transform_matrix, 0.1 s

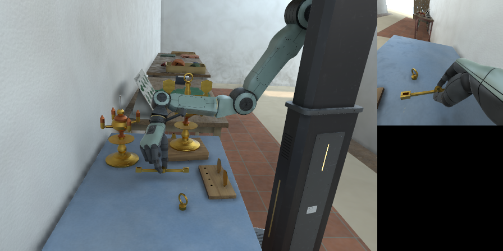R 6 568 99, -24 -20 -95, -72 69 4, 7, tips 19 39 149, 21 76 150, 8 54 76, -14 52 67. Base. Camera -868 774 602, 89 -31 -35, -31 -95 5
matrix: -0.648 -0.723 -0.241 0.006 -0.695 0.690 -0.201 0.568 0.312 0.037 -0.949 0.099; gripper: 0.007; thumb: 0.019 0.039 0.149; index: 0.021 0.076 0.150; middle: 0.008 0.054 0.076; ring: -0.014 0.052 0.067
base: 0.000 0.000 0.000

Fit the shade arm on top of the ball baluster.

matrix: -0.648 -0.723 -0.241 0.006 -0.695 0.690 -0.201 0.568 0.312 0.037 -0.949 0.120; gripper: 0.000; thumb: 0.022 0.057 0.143; index: 0.024 0.057 0.144; middle: 0.008 0.053 0.077; ring: -0.014 0.051 0.067
